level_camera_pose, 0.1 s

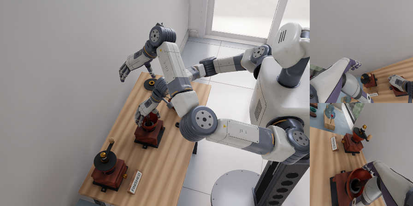R -99 1187 902, 0 100 2, -90 1 -44, 96, tips 15 -11 123, 21 101 125, 4 101 125, -12 99 122, -28 97 106. L -110 787 829, 0 100 0, 100 0 -7, 96, tips 15 12 123, 21 -106 124, 4 -106 125, -13 -107 122, -28 -104 102. Base. Camera 1333, -4 76 65, 100 6 0
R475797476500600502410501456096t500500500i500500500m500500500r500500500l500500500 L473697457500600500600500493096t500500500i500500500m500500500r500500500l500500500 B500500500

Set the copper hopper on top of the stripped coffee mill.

R475797475500600502410501456083t500504501i499497501m500498501r500499500
